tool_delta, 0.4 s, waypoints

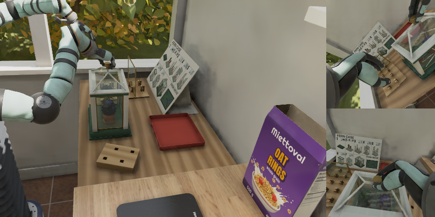R -197 418 972, -5 80 59, 100 8 -2, 15, tips 13 27 106, 18 57 107, 3 51 107. L -326 405 1138, 1 100 -3, -97 0 -26, 34, tips 13 -16 105, 18 -62 105, 3 -63 105. Base. Camera 712, 5 53 85, 100 -9 0

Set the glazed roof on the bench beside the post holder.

R511499484500500500485t500518495i499491498m501491496 L500500500500500500499t499499499i500500500m500500500 B500500500
